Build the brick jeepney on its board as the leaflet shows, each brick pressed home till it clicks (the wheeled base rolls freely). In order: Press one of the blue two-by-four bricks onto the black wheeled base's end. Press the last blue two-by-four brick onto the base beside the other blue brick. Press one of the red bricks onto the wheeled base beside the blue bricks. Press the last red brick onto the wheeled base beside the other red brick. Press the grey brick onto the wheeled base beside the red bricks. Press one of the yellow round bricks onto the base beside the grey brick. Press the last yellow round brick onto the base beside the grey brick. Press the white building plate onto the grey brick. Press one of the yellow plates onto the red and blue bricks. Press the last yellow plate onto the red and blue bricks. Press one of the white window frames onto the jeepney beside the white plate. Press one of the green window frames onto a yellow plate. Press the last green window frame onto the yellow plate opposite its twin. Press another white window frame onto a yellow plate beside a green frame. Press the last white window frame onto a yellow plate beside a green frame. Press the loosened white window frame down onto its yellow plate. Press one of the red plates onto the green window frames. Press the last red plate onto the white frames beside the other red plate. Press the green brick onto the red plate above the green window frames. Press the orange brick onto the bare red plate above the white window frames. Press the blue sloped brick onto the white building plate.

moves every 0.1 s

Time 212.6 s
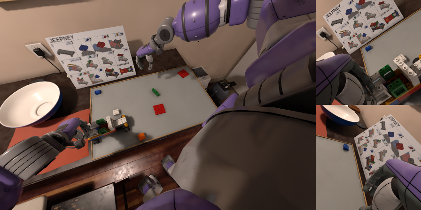C561 R483603366500600500405500532028t515525624i524568625m506568625r490540566e569524334 L424615278500600500539500408011t515466624i523441625m506441625r490458556e394554191 E459561

hold
hold
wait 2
L501502500
L502504501
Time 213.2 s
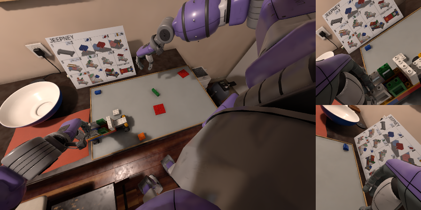C561 R483603366500600500405500532028t515525624i524568625m506568625r490540566e569524334 L424616278500600501539500408011t515466624i523441625m506441625r490458556e395555191 E459561

L502504501
L501503500
hold
hold
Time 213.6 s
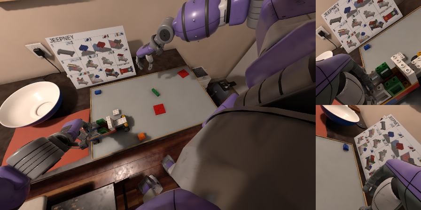C561 R483603366500600500405500532028t515525624i524568625m506568625r490540566e569524334 L424618278500600501539500408011t515466624i523441625m506441625r490458556e395556191 E459561

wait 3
L500501500
hold
L501502501
L501502501
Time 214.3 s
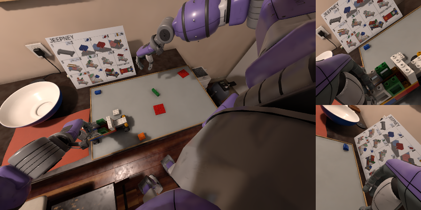C561 R483603366500600500405500532028t515525624i524568625m506568625r490540566e569524334 L424618279500600501539500408011t515466624i523441625m506441625r490458556e395556192 E459561

L500502501
hold
L500500499
L501500498
